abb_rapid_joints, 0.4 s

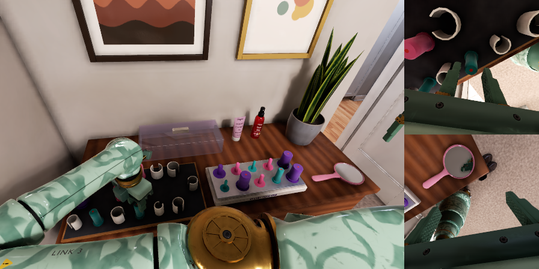R joints 100 55 -76 87 -141 140 159, 495 -355 250, 0 0 -100, 0 -100 0, 110. L joints 89 109 -96 130 113 -96 23, 253 471 82, 0 0 -100, -46 -89 0, 36. Torso joints 388. Base. Camera -56 275 638, 77 4 -64, 10 -99 6
T_ROB_R: MoveAbsJ [100.1,54.8,-75.6,87.4,-141.5,139.9,159.5], vmax, fine, tool0;
T_ROB_R: g_MoveTo 110.0;
T_ROB_L: MoveAbsJ [89.0,108.7,-95.8,129.5,113.2,-96.0,22.8], vmax, fine, tool0;
T_ROB_L: g_MoveTo 36.1;
Set_torso [388.0];
Set_base [0.0,0.0,0.0];

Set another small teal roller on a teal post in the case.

T_ROB_L: MoveAbsJ [88.2,108.2,-98.2,129.1,109.8,-92.5,21.7], vmax, fine, tool0;
Set_base [0.2,0.1,0.0];
